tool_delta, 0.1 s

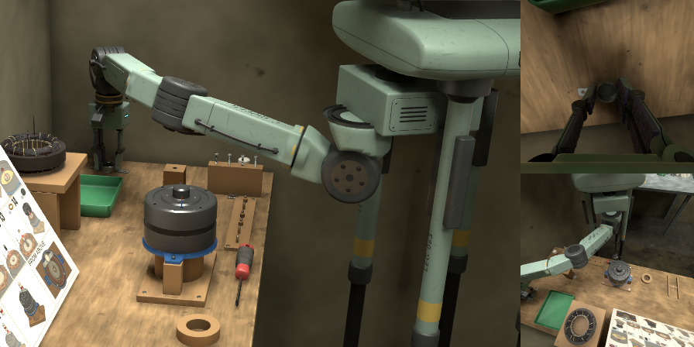R -318 744 1951, 0 100 0, -98 -1 21, 32. Base. Camera 768, 2 36 93, 100 -6 0

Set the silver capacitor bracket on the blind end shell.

R502499494500500501468 B500500500
